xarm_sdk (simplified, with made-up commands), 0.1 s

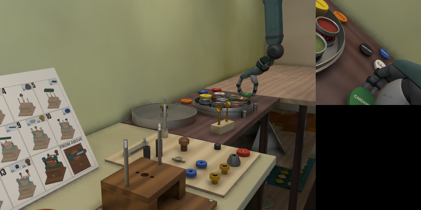R 480 -67 901, 0 0 -100, 98 -19 0, 45, tips 15 17 124, 24 77 125, 6 77 125. Base. Camera 160 1484 1250, 45 -86 -26, -89 -46 -1
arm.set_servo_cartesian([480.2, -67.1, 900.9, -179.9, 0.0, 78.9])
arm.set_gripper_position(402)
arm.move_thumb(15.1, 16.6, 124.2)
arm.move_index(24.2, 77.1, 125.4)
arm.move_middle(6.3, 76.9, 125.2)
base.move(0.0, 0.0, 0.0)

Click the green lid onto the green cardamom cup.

arm.set_servo_cartesian([492.3, -23.8, 925.2, -179.9, 0.0, 84.7])
arm.set_gripper_position(269)
arm.move_thumb(17.0, 40.2, 119.3)
arm.move_index(22.9, 63.4, 123.4)
arm.move_middle(6.5, 64.3, 122.3)
base.move(-0.1, 0.0, 0.0)
